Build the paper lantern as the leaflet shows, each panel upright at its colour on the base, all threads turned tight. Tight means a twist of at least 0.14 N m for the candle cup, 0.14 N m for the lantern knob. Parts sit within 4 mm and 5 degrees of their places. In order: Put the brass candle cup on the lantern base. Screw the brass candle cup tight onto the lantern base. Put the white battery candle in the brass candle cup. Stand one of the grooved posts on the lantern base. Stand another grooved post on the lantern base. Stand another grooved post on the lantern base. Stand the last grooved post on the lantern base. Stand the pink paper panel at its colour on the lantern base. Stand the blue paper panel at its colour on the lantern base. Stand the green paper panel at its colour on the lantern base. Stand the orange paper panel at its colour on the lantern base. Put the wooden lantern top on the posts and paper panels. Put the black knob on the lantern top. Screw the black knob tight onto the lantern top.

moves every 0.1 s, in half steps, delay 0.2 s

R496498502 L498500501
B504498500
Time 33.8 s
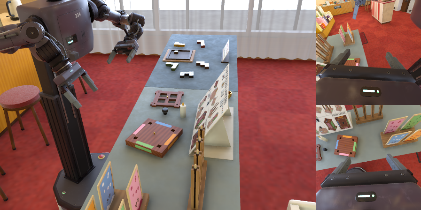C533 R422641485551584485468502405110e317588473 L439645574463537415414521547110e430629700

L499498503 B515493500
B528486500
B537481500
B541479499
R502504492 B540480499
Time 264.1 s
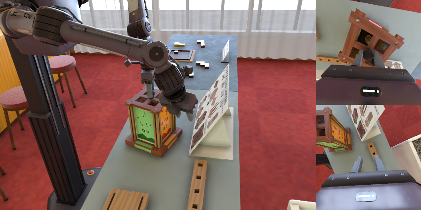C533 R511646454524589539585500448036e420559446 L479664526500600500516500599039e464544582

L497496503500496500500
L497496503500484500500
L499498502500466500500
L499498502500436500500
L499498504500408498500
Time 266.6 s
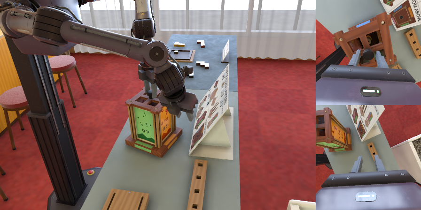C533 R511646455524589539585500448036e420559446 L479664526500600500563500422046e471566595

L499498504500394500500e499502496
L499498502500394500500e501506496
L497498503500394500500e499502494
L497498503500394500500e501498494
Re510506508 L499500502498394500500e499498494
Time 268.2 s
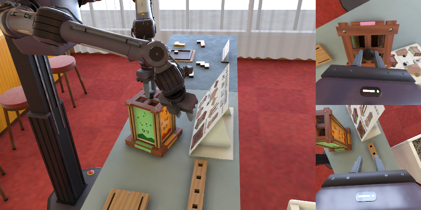C533 R511646454524589539585500448036e420559446 L479664526500600500563500578032e471568595

L499500502500516498494
L499502502500534500500
L499502502500564500500e497480486
L499502502500592500500
L499502502500604500500
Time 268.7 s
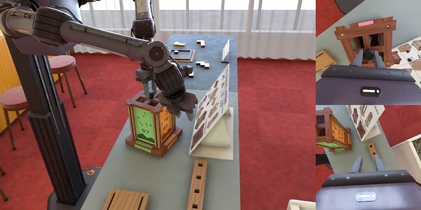C533 R511646455524589539585500448036e420559446 L479664526500600500577500564032e471568595

L499502502500608500500
L497502503500608500500e494472483
L497502503500606500500
L497502503500606500500e490470478
L497502503500608500500
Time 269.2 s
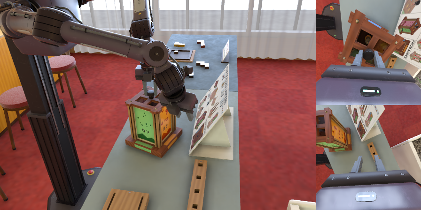C533 R511646455524589539585500448036e420559446 L479664526500600500596500472032e470560592

L497500503500608500500
L497500503500606500500
L497500503500606500500e492486483
L497500503500606500500e495496489
L497500505500606498500e499502494
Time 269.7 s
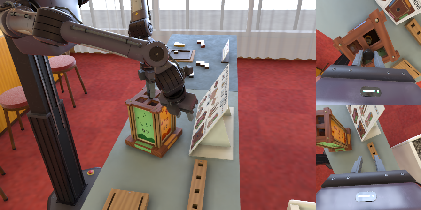C533 R511646454524589539585500448036e420559446 L479664526500600500528500404032e468551588

L497500503500606498500e498502492
L499500502500606500500e501508494
L499500502502606500500e501510498
L499500504502606500500
L497500505500606500500e498502492
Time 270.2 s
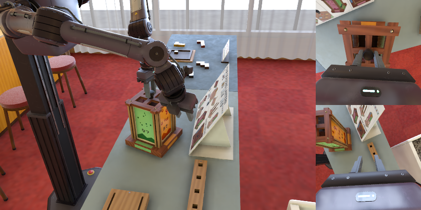C533 R511646455524589539585500448036e420559446 L479664526500600500434500425032e467550587

L497500505500606500500e501508498
L499500504500606498500e501508496
L499500502500606498500e501508496
L499500502500606500500e501508496
L499500504500606500500e498502492
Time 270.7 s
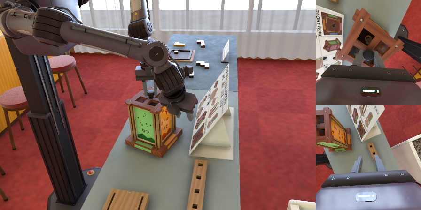C533 R511646454524589539585500448036e420559446 L479664526500600500401500515032e467550587

L499500502500606498500e495496489
L499500502500606498500
L499500502500606498500
L499500502500606500500
L499500502500600500500
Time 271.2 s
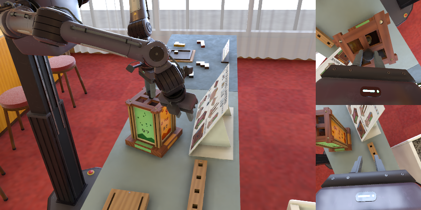C533 R511646455524589539585500448036e420559446 L479664526500600500459500591032e466548585

L499500504500562500500
L499500504500522500500
hold
hold
L499500502500500500514
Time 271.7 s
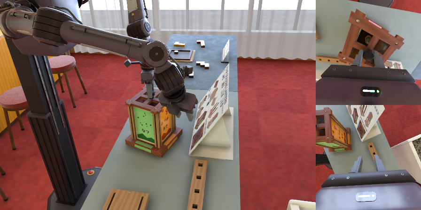C533 R511646454524589539585500448036e420559446 L479664526500600500516500599032e463543581

hold
hold
hold
hold
hold
L499496502500490498500
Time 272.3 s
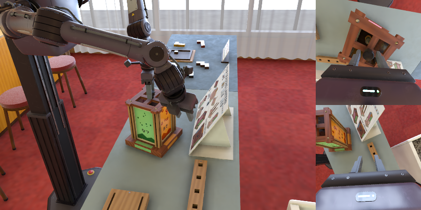C533 R511646454524589539585500448036e420559446 L479665526500600500517500599046e463543581

L497496503500476498500
L497498503500452500500
L499500502498422500500
L499500504498402500500
L499498504500398500500
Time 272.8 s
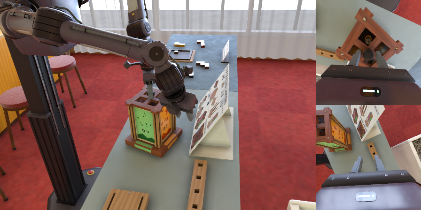C533 R511646454524589539585500448036e420559446 L479664526501600500489500599046e464544582

L499498502500398500500
L497498503500396500500
L497500503500396500500
L497500503498396500500
L499498504498396500500
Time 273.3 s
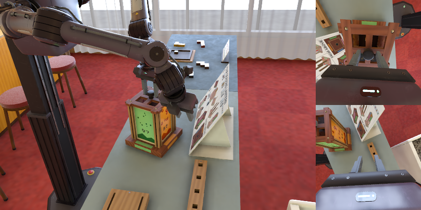C533 R511646455524589539585500448036e420559446 L479664526500600500412500547046e468552588

L499498504500398500500
L499500502500398500500
L499500502500398500500
L497498503500396500500
L496498501500396500500
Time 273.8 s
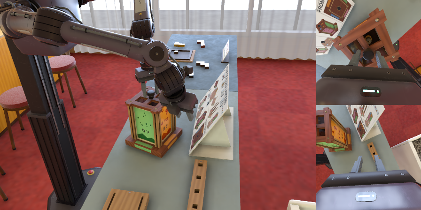C533 R511646455524589539585500448036e420559446 L479664526500600500412500453046e471561593

L499500502500398500500e502518500
L499500502500398500500e501506496
L497498503500396500500e499498494
L497498503500396500500e501500496
L499498502500420500500
